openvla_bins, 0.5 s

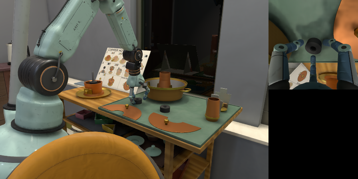R 17 49 1105, 10 87 48, -100 9 3, 61, tips 0 -39 146, 33 19 146, -34 19 147. Base. Camera 389, -1 -96 -28

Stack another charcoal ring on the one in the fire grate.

128 129 129 128 128 128 93 128 132 128 125 126 128 132 126 128 128 128 128
